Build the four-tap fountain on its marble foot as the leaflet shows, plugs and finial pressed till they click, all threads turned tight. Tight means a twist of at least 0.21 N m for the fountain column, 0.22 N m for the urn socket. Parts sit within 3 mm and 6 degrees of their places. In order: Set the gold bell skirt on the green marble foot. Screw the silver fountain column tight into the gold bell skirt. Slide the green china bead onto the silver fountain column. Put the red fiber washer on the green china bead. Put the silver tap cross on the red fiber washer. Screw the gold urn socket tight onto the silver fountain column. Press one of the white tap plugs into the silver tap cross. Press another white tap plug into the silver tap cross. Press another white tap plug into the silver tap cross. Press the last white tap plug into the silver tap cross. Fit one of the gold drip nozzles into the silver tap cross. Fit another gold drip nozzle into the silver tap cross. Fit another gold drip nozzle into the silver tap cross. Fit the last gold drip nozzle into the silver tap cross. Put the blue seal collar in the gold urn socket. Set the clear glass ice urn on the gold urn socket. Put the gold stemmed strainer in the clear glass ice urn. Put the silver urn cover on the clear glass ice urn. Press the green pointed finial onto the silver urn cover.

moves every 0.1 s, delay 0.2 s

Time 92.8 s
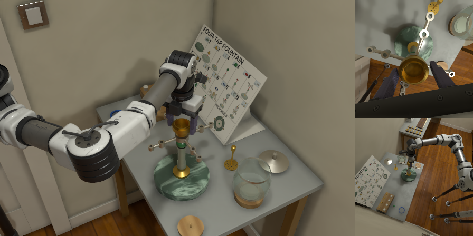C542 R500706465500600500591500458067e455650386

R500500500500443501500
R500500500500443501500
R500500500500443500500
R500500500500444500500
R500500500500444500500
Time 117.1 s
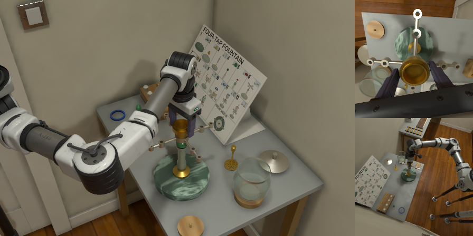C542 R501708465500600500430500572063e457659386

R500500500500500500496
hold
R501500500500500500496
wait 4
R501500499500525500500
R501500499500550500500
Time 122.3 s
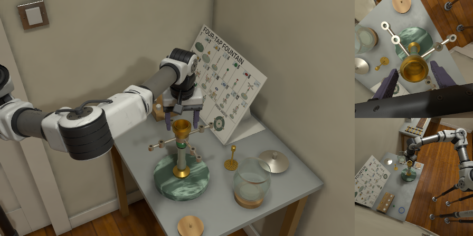C542 R501704465500600500400500490070e453636389

R487513548500491500496
R486524554500488500496
R485529556500486500496
R485530555500485500496
R485530555501485500496
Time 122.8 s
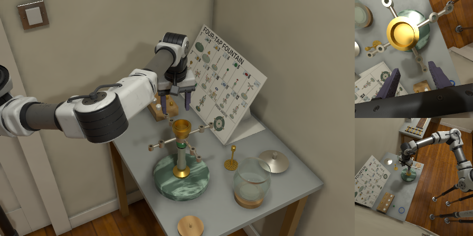C542 R495705485500600500403500476062e461637402

R485530555501484499496
R485530555500484499496
R485530554500485500496
R485531554500485500496e506525549
R486533552501486500496e503528551
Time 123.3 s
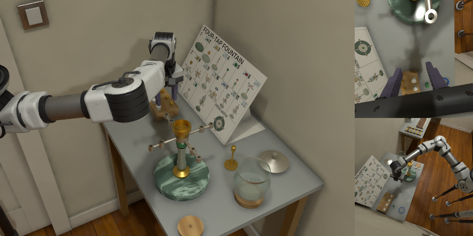C542 R487721515500600500414500450051e470646428

R487536549501488500496
R490537539501490499496
R493535525500493499496
R497525512500496499496
R500512504501499500497
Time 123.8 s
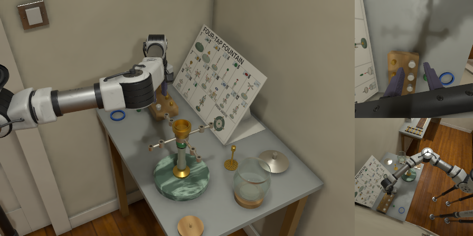C542 R479740541500600500428500430042e471660454

R501502501501500500500
hold
hold
R500509499
R500518499
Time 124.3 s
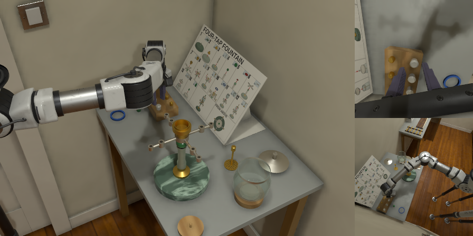C542 R479746544500600500431500428036e470664458

R499521500
R500517500
R500510500
hold
hold
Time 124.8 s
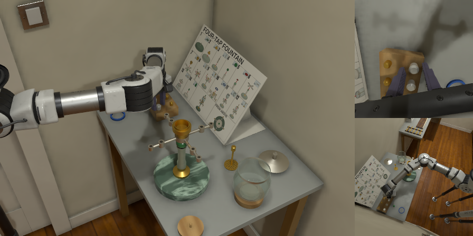C542 R479754544500600500431500428036e470668459

hold
R500500500500500500464
hold
hold
hold
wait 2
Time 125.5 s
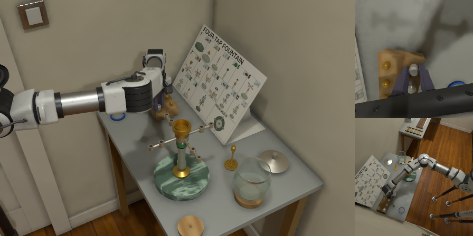C542 R479755544500600500431500428020e470669459

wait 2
R500489500
R501477498500499500500
R505466490500495500500
R510461480500491500500
R515461467500486501500
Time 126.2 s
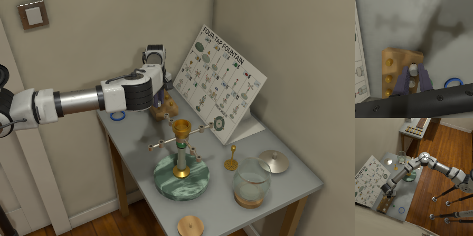C542 R479749543500600500432500427019e470666458

R519463457500482501500
R522467451500480501500
R523470449499478500500
R524472448499476500500
R524472448499476500500
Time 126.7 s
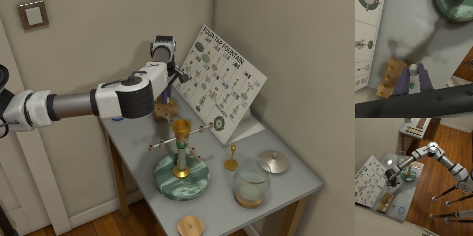C542 R489729522500600501457501410019e472654438

R524472448500476500500
R523472448500476500500
R523472448499477501500e488493462
R523472449499479501500e487495465
R522476453500483500500
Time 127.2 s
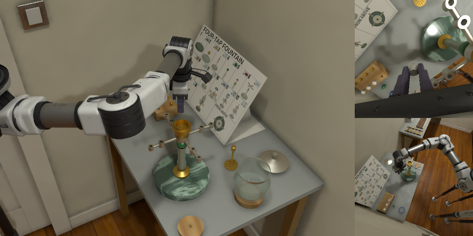C542 R501713495500600501501501400019e467646413

R518480459500487500500
R514491470499491500500
R510501480499494500500
R505504490
hold
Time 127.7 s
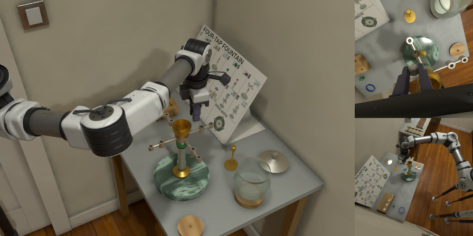C542 R511704473500600500526500404019e461644399

hold
hold
R507504502
R514508504
R511510504
R504509501
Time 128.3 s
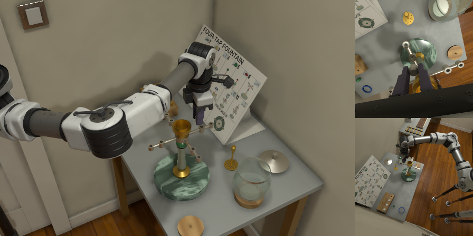C542 R514706472500600500528500404019e461645398

R500505500
hold
hold
R500503500
R500505500
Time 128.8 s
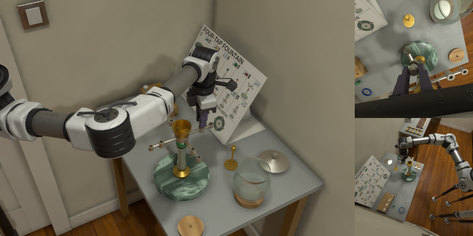C542 R516709473500600500528500404019e463647400

R500507500
R500508500
R500509500
R500509500
R500511500
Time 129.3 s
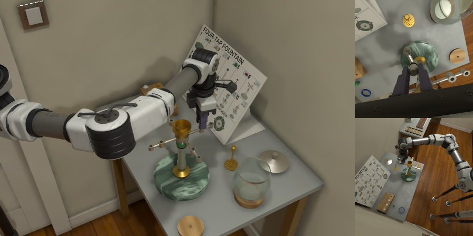C542 R516710473500600500528500404019e463648400

R500512500
hold
R500508500
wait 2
R500503500
R500499500
hold
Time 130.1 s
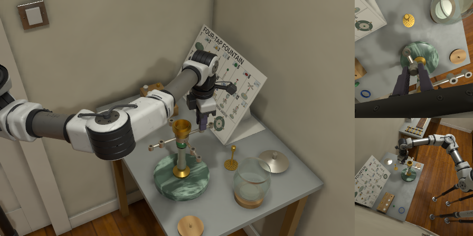C542 R516712473500600500528500404019e463649400

R500498500
hold
hold
R500500500
hold
hold
hold
R500500500500500500514
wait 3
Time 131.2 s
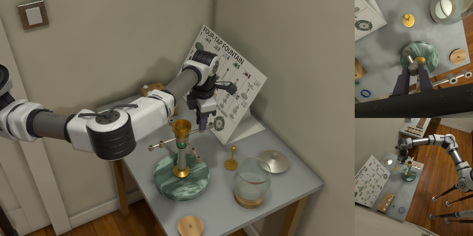C542 R516712473500600500528500404019e463648400

hold
hold
R500495500
R499482501
R496475508500502500503
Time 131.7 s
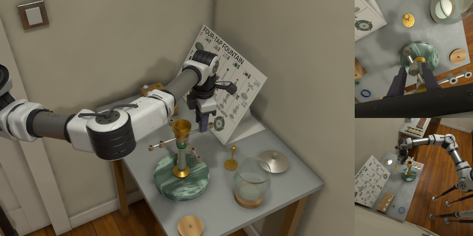C542 R516712473500600500528500404033e463648400

R489482523500505499500
R481497537500507500500
R476513547500510500500
R474523552500513500500
R473527554500515500500
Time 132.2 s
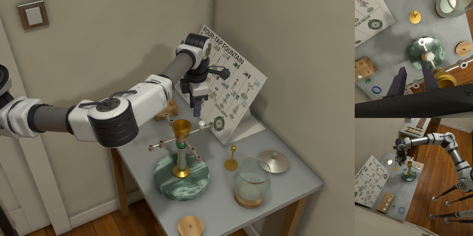C542 R510705484500600500520500402036e464644405

R473528553500516500500
R473529553501517500500
R473529553501517500500
R473528552500517500500
R473528552500517499500
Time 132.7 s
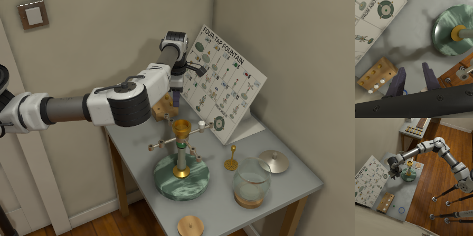C542 R495720513500600500490500400036e470648425

R473528553501516499500
R473529552501515500500
R474528552501513500500
R476528546500511500500
R482528534500508499500
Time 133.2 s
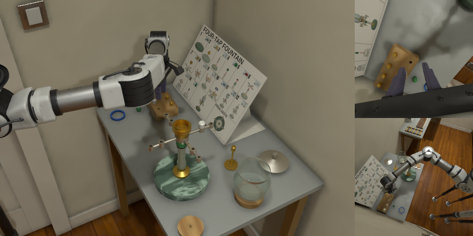C542 R481736541500600500461500408036e471656451

R489523521501505499500
R496512509
hold
R500500500500500500500
hold
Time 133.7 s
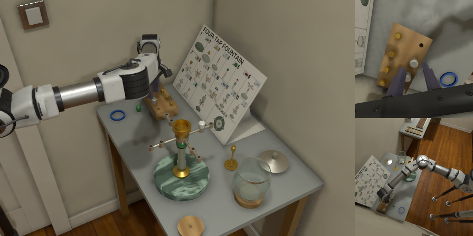C542 R474746554500600500452500412036e467664467

hold
R500509499
R500518499
R500521500
R500517501
